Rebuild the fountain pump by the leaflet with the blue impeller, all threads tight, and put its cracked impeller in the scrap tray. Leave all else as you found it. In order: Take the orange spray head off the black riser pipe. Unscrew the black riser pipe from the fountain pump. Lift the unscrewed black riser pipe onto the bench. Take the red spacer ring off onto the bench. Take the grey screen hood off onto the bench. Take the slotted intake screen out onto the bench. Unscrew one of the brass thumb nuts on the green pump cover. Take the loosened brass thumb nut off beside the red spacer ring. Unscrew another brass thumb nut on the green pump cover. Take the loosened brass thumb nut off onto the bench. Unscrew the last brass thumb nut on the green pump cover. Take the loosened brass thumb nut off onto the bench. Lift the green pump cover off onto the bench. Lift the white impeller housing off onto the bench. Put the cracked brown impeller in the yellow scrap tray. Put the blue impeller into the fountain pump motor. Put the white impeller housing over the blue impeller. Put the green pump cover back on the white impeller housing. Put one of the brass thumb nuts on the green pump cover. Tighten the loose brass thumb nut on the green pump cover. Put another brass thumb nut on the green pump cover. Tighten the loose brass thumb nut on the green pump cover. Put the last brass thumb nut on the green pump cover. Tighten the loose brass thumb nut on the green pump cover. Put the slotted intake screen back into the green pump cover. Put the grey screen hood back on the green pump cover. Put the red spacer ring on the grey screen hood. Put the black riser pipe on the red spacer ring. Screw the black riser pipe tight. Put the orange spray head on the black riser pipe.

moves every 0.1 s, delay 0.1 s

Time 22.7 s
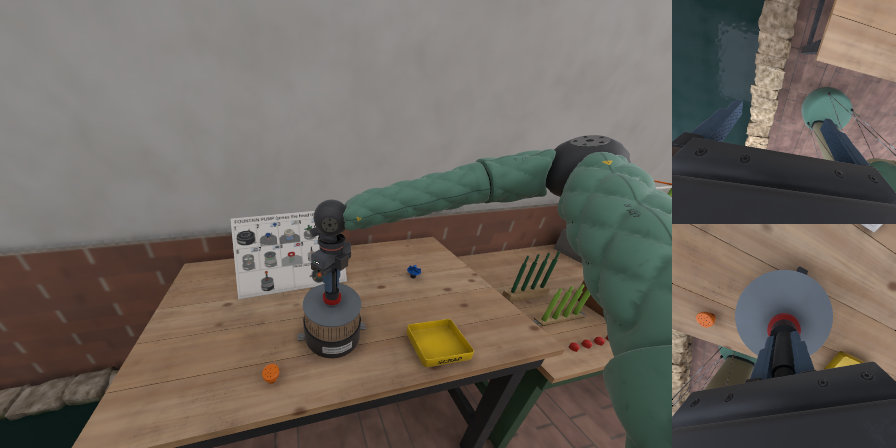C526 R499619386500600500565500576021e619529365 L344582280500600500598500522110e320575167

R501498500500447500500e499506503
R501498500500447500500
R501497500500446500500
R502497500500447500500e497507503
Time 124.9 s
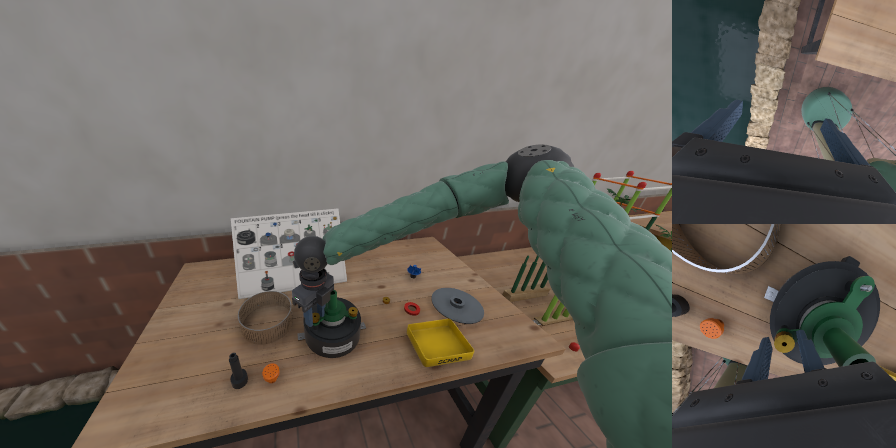C526 R487638375500600500572500569036e604534373 L344581280500600500598500522110e320575167

R501499499500553500500
R502499499500554500500e494497501
R502499499500553500500
R501499499500554500500e494497501
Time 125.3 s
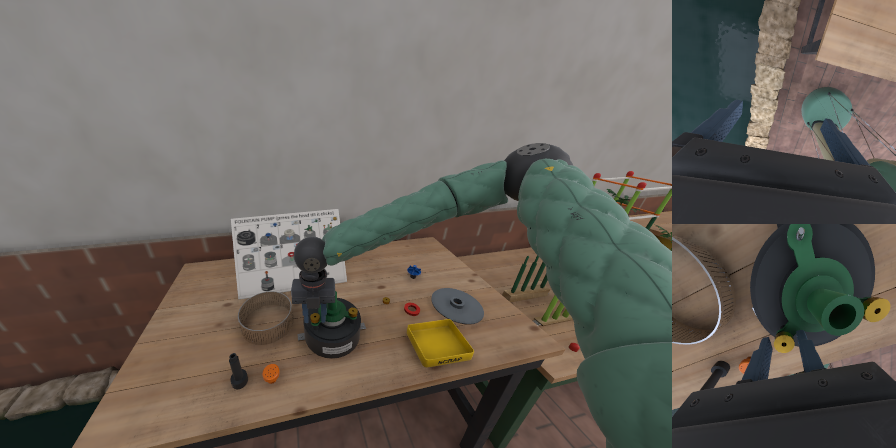C526 R487639375500600500600500505036e603532373 L344582280500600500598500522110e320576167

R501499499500553500500
R501499500500553500500e493496501
R501499500500550500500
R501499499501532500500
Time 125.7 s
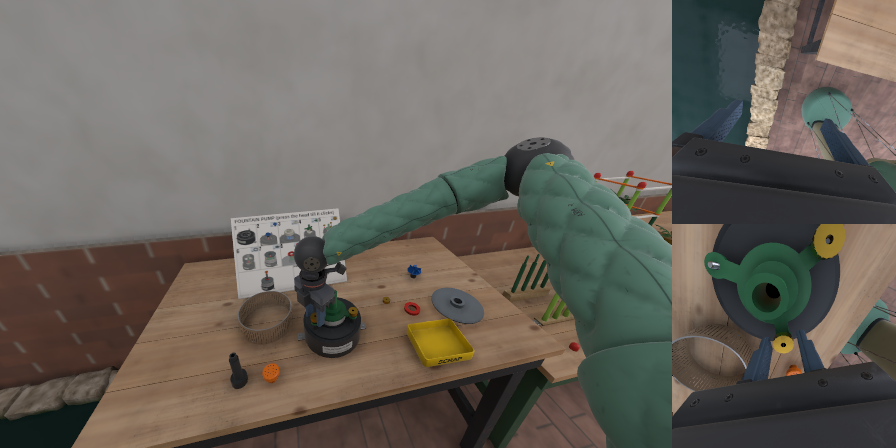C526 R487638375500600500572500431036e602530373 L344581280500600500598500522110e320575167

hold
R501498499500501500500
R501498500500500500465
hold
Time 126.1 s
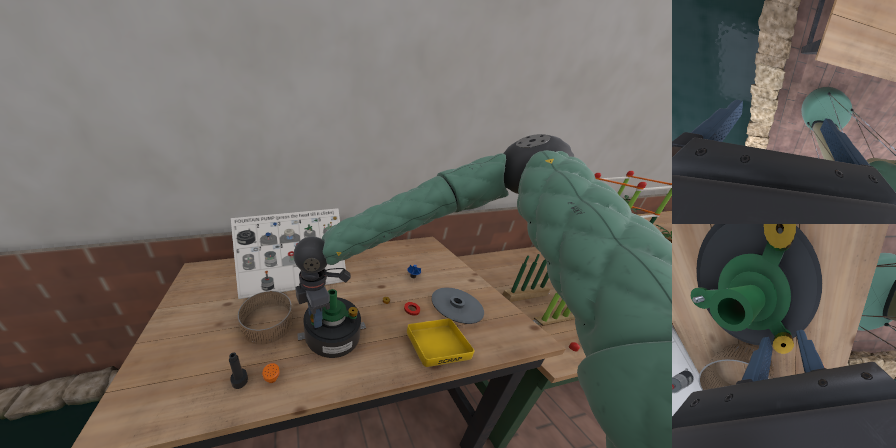C526 R487638375500600501541500409036e602529372 L344581280500600500598500522110e320575167

hold
hold
R501499499
hold
R501499499500496500500
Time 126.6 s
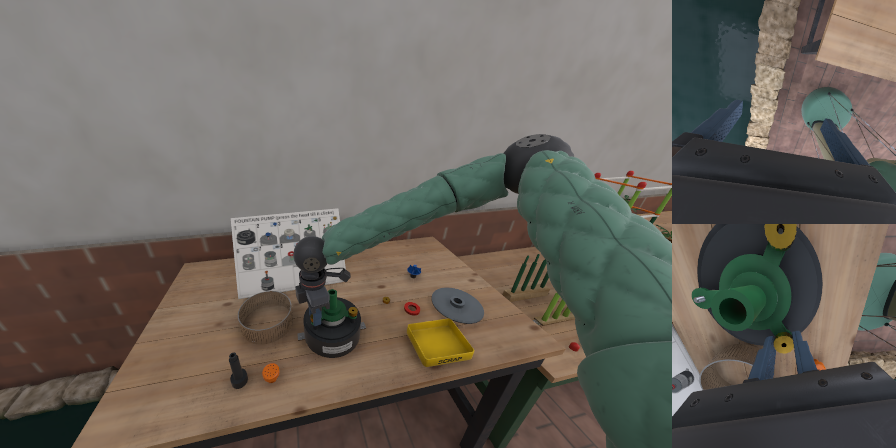C526 R487638375500600501540501409025e602529372 L344581280500600500598500522110e320575167

R501499499500477500500
R501499499500457500500e499507503
R501499499500448500500
R501499499500447500500e498506502
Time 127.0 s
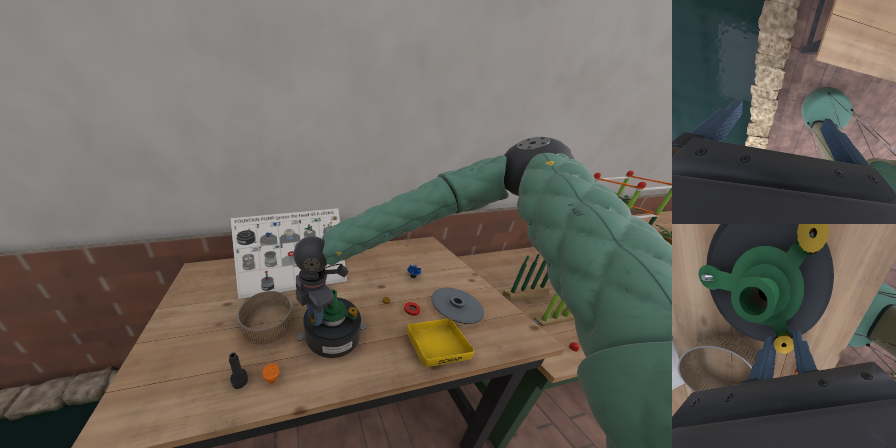C526 R487639375500600501569501428025e602530373 L344582280500600500598500522110e320575167

R501499499500447500500
R501499499500446500500e498506502
R501499499500447500500
R501499499500447500500e497504502
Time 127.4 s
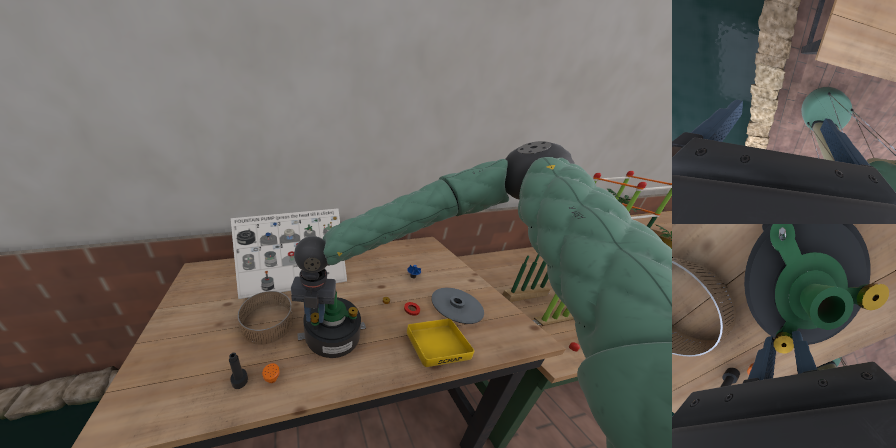C526 R487638375500600501600501491025e603532373 L344581280500600500598500522110e320575167

R501499499500446500500
R501499499500447500500
R501499499500446500500e496507503
R501499499500446500500
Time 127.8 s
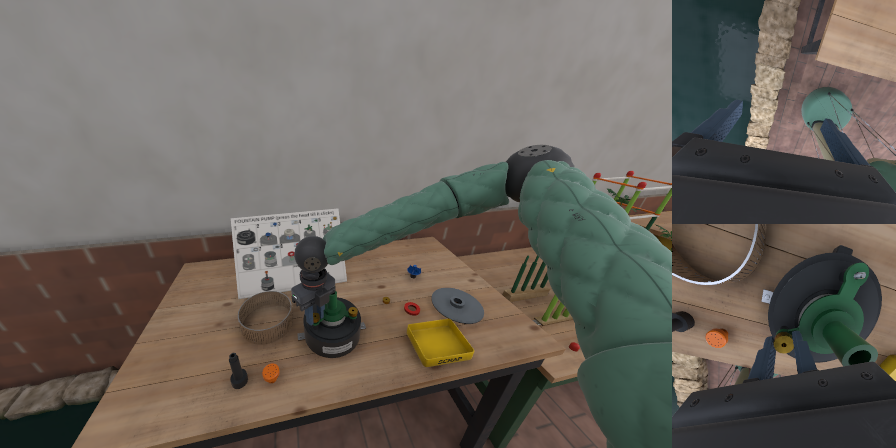C526 R487638375499600500568501573025e604534373 L344581280500600500598500522110e320575167

R501499499500446500500e496504502
R501499499500447500500
R501499499500446500500
R501498499500446500500e496503502
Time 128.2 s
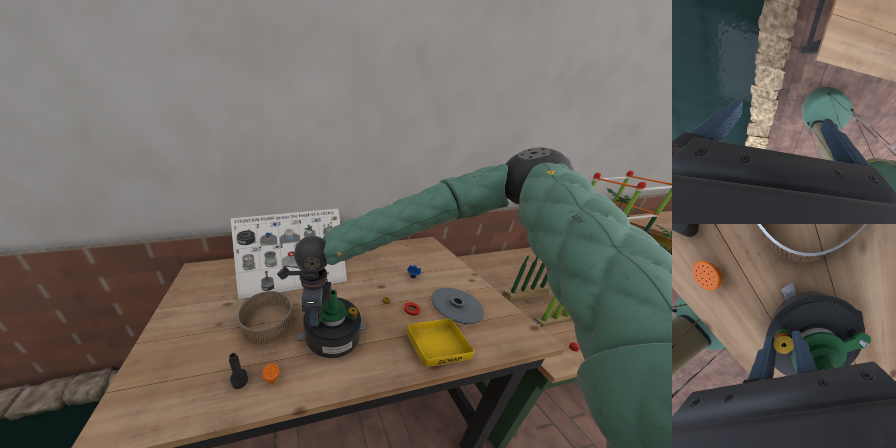C526 R487638375500600499493501600025e605535373 L344581280500600500598500522110e320575167

R501498499500448500500
R501498499500448500500e498503502
R501498499500446500500
R501497499500445500500e498503502
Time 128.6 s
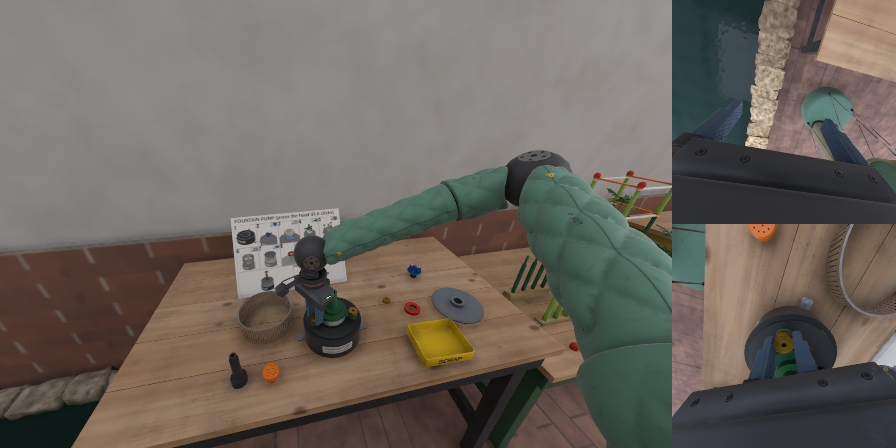C526 R487638375500600499423501564025e605536373 L344581280500600500598500522110e320575167

R501497499500445500500
R501497499500447500500e497504502
R501497499500447501500
R501496499500446500500e497504502
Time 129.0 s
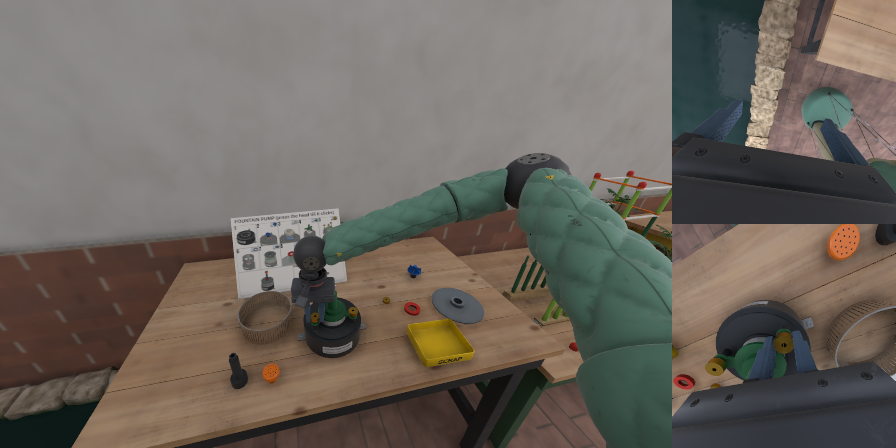C526 R487638375501600500401501486025e605538373 L344581280500600500598500522110e320575167

R501496499500447500500e497502502
R501496499500451501500e498501501
R501496499500469500500
R501496499500490500500
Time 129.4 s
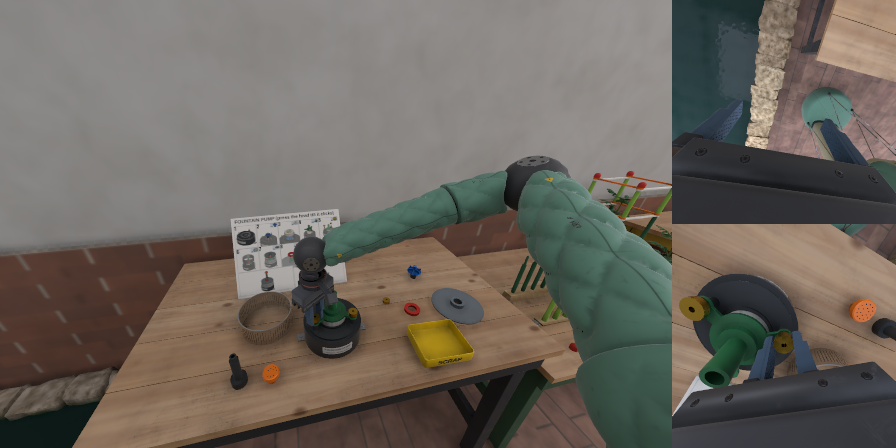C526 R487639375501600500434500425025e606539373 L344582280500600500598500522110e320576166

hold
hold
R501496499500500500511
hold
hold
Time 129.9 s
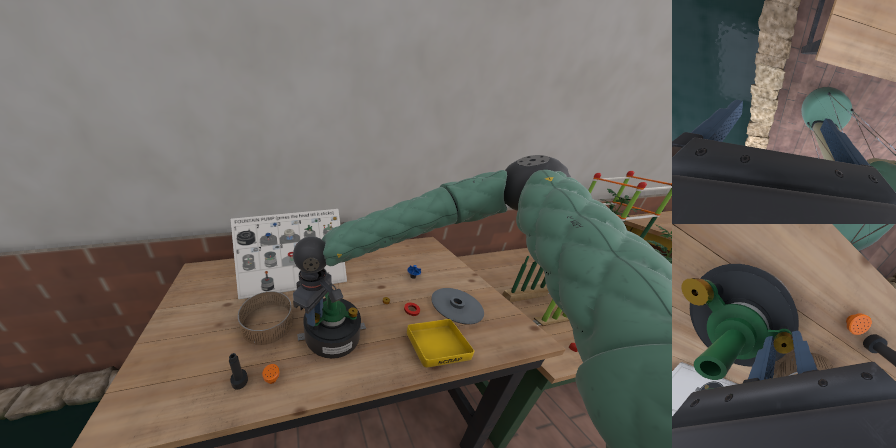C526 R487638375501600500449501414025e605539373 L344582280500600500598500522110e320576166

hold
R502500499500504500500
R502500500500523500500
R501499500500543500500e497502502
